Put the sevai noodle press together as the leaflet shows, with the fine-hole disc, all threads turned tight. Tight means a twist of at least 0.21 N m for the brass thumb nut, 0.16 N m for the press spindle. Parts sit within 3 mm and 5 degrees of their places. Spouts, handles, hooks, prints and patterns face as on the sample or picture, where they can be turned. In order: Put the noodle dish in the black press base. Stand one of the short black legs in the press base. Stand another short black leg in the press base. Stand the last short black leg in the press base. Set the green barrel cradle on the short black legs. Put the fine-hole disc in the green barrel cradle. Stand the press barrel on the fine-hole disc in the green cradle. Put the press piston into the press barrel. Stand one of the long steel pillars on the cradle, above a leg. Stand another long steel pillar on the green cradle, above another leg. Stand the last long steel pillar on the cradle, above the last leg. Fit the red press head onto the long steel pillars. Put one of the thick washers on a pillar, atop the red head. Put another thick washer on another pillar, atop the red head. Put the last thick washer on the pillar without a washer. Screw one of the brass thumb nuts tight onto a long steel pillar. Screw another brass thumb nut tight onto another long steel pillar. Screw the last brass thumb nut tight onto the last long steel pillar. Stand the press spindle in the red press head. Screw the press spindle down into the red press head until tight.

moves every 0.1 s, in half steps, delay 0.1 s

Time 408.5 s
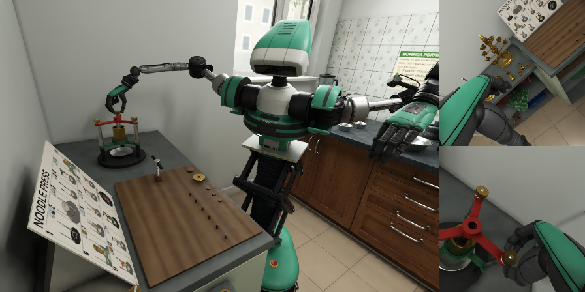C523 R370577525499600500413499451024t511527624i525564625m505569626r490543556l478542551e469521566 L612556375501600500590499543096t515512623i521394624m504394625r487393622l472396602e681532447

Rt501495500i500505500m500505500r500499501l500500501
Rt502495500i499507500m500503500r500498504l500498504
Rt503496500i498506500l500499503
Ri499503500m501499499r500498506l501498505
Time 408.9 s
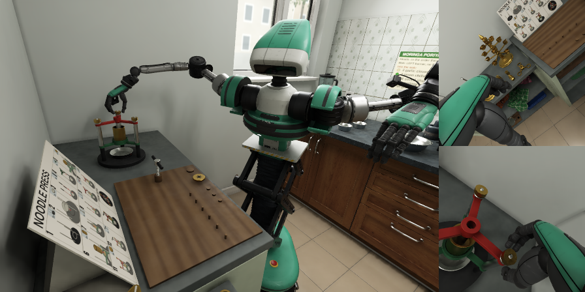C523 R370577525499600501413499451034t513523624i525570625m505572626r490542558l478541553e469521566 L612556375501600500590499543096t515512623i521394624m504394625r487393622l472396602e681532447

Rr500500504l500500503
Rr500500504l500500503
Rr500500502l500500502
Rr500500502
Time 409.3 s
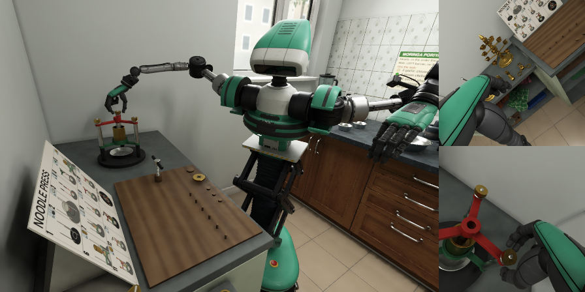C523 R370577525499600501413499451035t514522624i524572625m506571625r490541564l478540558e469521566 L612556375501600500590499543096t515512623i521394624m504394625r487393622l472396602e681532447

Rr500500502
Rl501500501
R500496500r500499501
R500488500l500499501
R500470500t501498500i500502500m500503500l500499501
R500448500
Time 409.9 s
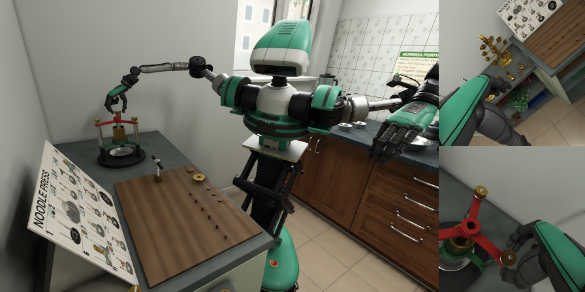C523 R370575525499600501413499451036t515522624i524572625m506572625r490540566l479539559e469520566 L612556375501600500590499543096t515512623i521394624m504394625r487393622l472396602e681532447

R507434495
R520434481
R541450458502504499500
R561474435499506498500e535446496
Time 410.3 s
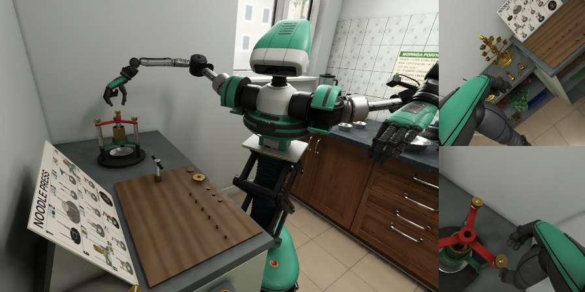C523 R371564524499600500413499451040t515520624i524574625m506574625r490540566l479539560e471518566 L612556375501600500590499543096t515512623i521394624m504394625r487393622l472396602e681532447

R576496419499506498500
R583512414499506498500
R583520414500506500500
R583524414500508500500e523462483
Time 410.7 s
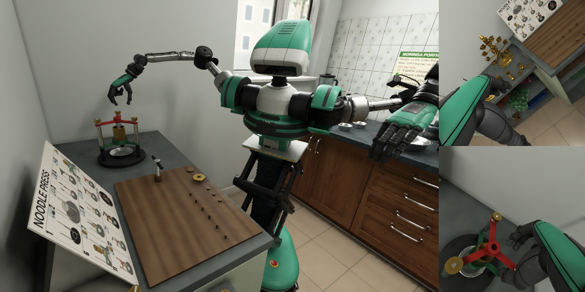C523 R387563507499600501410499456040t515520624i524574625m506574625r490540566l479539560e479504563 L612556375501600500590499543096t515512623i521394624m504394625r487393622l472396602e681532447

R580524413e509484492
R580522413499506498500e493504499
R580522413497508499500e490502491
R581522415498508501500e481504486
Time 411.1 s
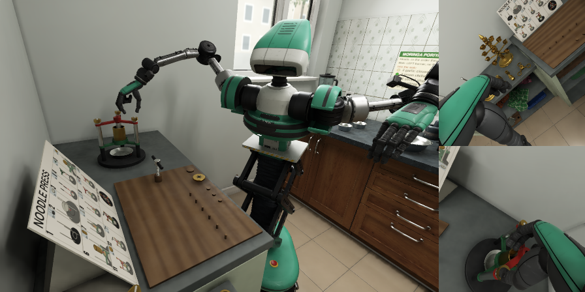C523 R402567489499600501409499460040t515520624i524574625m506574625r490540566l479539560e480502561 L612556375501600500590499543096t515512623i521394624m504394625r487393622l472396602e681532447

R581524415500508500500e477498473
R580522413499508498500e476488460
R579528416499508498500e474482446
R579532416499506498500e462500447
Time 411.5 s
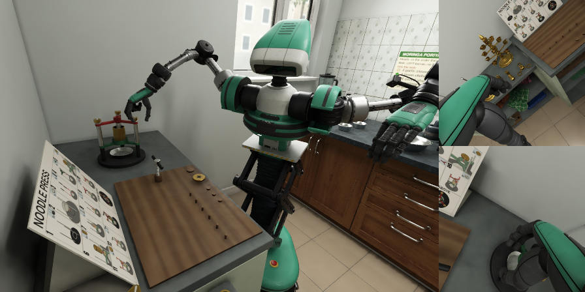C523 R418572471499600501406499465040t515520624i524574625m506574625r490540566l479539560e475500554 L612556375501600500590499543096t515512623i521394624m504394625r487393622l472396602e681532447

R576542419497506499500e457506440
R571558426497506499500
R558574438e459506420
R543590453499504498500e450526428
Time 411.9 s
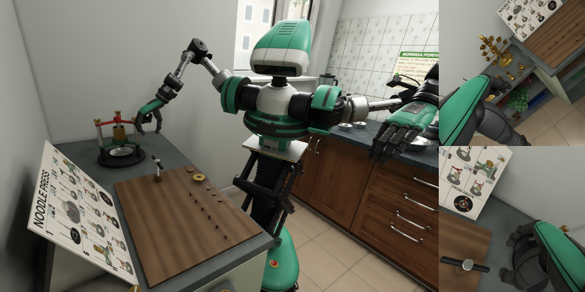C523 R431580457499600500405499468040t515520624i524574625m506574625r490540566l479539560e469500544 L612556375501600500590499543096t515512623i521394624m504394625r487393622l472396602e681532447

R527592471e455534441
R512578488
R503552497
R500522500
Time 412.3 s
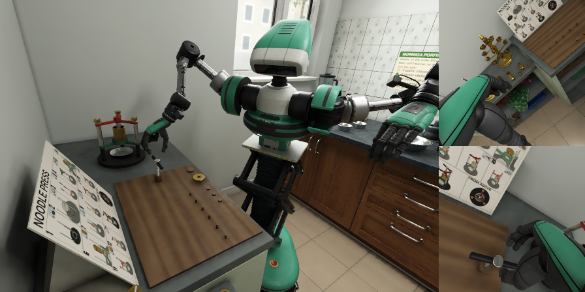C523 R438599450499600501405499469040t515520624i524574625m506574625r490540566l479539560e460506530 L612556375501600500590499543096t515512623i521394624m504394625r487393622l472396602e681532447

hold
hold
R501516502
R500532500t500502500i500498500m500498500
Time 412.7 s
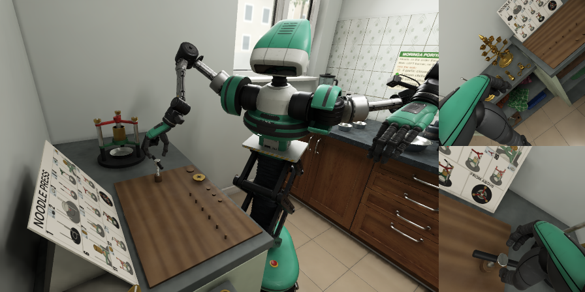C523 R438600450499600500405499469040t515520624i524574625m506574625r490540566l479539560e459506529 L612556375501600500590499543096t515512623i521394624m504394625r487393622l472396602e681532447

R500540500t500508500i500492500m500492500
R500532500t500511500i500489500m500489500
R500520500t500511500i500489500m500489500
Rt500502500i499500500m500499500
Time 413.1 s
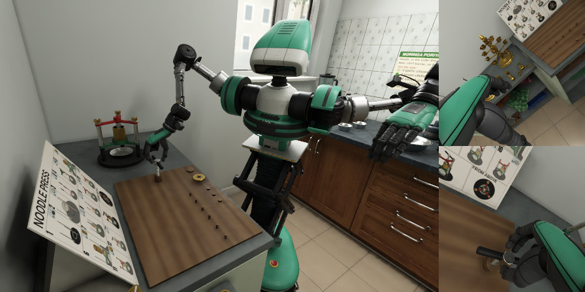C523 R438608450499600500405499469022t515528624i524565625m506565625r490540566l479539560e457509526 L612556375501600500590499543096t515512623i521394624m504394625r487393622l472396602e681532447

Rt500505498i499499499m500499499r500500499l500500499
Rt501514495i499495498m499495497r500500497l501500497
Rt502520493i499489497m499490496
R500500500t502518494r500500497l501501497
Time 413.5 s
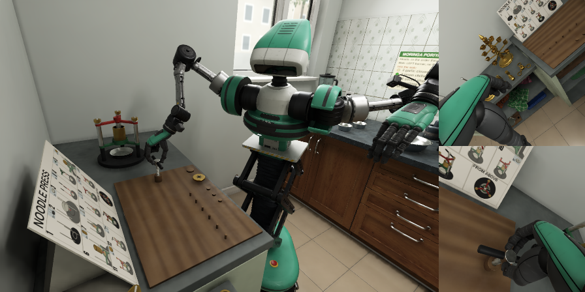C523 R438608450499600500405499469019t515531623i524565625m506565625r490540564l479539558e457509526 L612556375501600500590499543096t515512623i521394624m504394625r487393622l472396602e681532447

Rt502518494i498489496m500490496r500500497l501500497
Ri498489497r500500497l500500498
Rr500500497l500500498
R500496500i498490497m500491497r500500497l500500498
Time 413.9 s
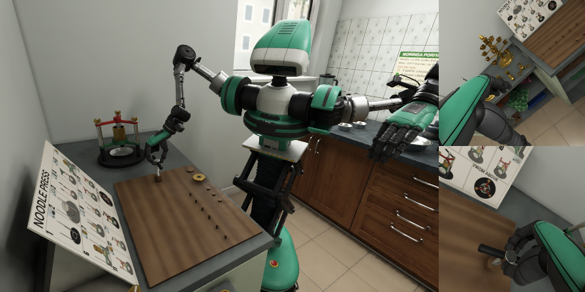C523 R438608450499600500405499469018t515531623i524563625m506563624r491540561l479539555e457509526 L612556375501600500590499543096t515512623i521394624m504394625r487393622l472396602e681532447

R500488500
R500470500t501519494r500501498l500501498
R500444500
R497422503500498500500e525472537
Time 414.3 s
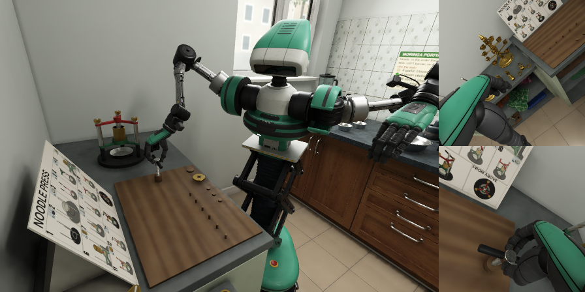C523 R438605450499600500405499469018t515531624i524563625m506563625r491540558l479540552e459507529 L611556375501600500590499543096t515512623i521394624m504394625r487393622l472396602e681532447

R490414511500494500500r499501499l500501499e528476551
R472414525500486500500e528490575
R449418544500476500500e527512599
R433422557500468500500r500502499l500501500e531524607
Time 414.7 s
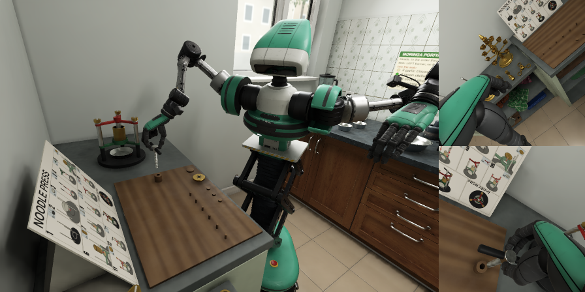C523 R434588453499600500407500464018t515531624i524563625m506563625r490541557l478541551e464505543 L612556375501600500590499543096t515512623i521394624m504394625r487393622l472396602e681532447

R427426564500464500500e533528597
R425426565501462502500e530530581
R423426564501460502500e524532566
R423428564501460502500
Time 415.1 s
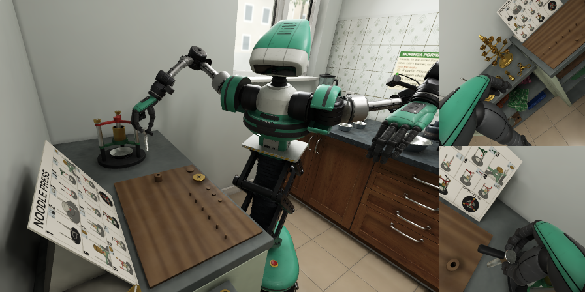C523 R420574466500600500418500442018t515531624i524563625m506564625r490543556l478542551e470512561 L612555375501600500590499543096t515512623i521394624m504394625r487393622l472396602e681532447

R424430565501460502500
R424430565501460502500
R422430566501460502500
R422430566503462501500
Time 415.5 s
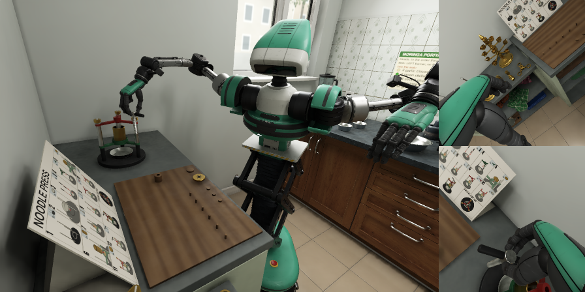C523 R405560479500600499437500423018t515531624i524563625m506564625r490543556l478542551e469521566 L612556375501600500590499543096t515512623i521394624m504394625r487393622l472396602e681532447

R424430565503462503500
R428434561501462502500e459528461
R435446556501466502500e467502453
R440454554502470499500e478470444
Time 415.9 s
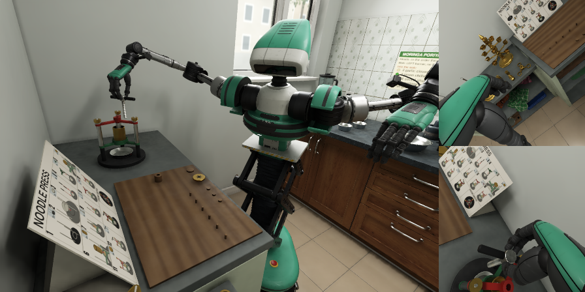C523 R392549491500600500456500410018t515531624i524563625m506564625r490543556l478542551e462527562 L612556375501600500590499543096t515512623i521394624m504394625r487393622l472396602e681532447

R445462550502472499500e483452435
R447470544501474502500e480454424
R461494530499480503500e481478441
R478524514e489506479
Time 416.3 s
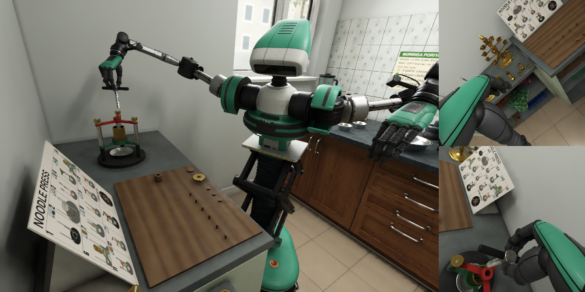C523 R380541502500600501477500403018t515531624i524563625m506564625r490543556l478542551e457520546 L612556375501600500590499543096t515512623i521394624m504394625r487393622l472396602e681532447

R493528505
hold
R501500502501500502500
hold
